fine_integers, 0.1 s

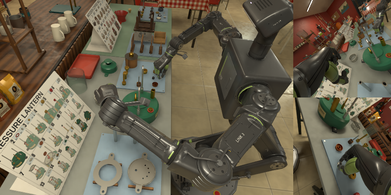R 370 -281 21, 0 0 -100, 77 64 0, 2, tips 15 33 124, 16 58 126, 6 44 68, -10 40 61, -21 39 55. L 563 190 246, 14 -34 -93, -37 85 -37, 28, tips 16 -17 107, 16 -76 108, 6 -44 74, -10 -40 66, -21 -39 59. Base. Camera 408 705 808, 3 -71 -71, -99 -9 5
37024,-28058,2082,-13273,-28474,-68,241,1500,3343,12412,1598,5781,12596,631,4387,6841,-951,3980,6088,-2114,3890,5477,56276,18990,24577,-6045,29599,-5705,2779,1578,-1718,10677,1641,-7640,10820,644,-4355,7430,-987,-4038,6599,-2103,-3893,5945,0,0,0

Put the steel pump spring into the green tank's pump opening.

37113,-28087,2775,-13272,-28482,-70,0,1597,3953,12227,1690,5108,12384,629,4389,6601,-952,4083,5914,-2109,3993,5404,56290,18990,24572,-6045,29600,-5705,2787,1573,-1715,10675,1640,-7644,10816,646,-4368,7377,-990,-4041,6601,-2159,-3879,5950,1,-6,-1
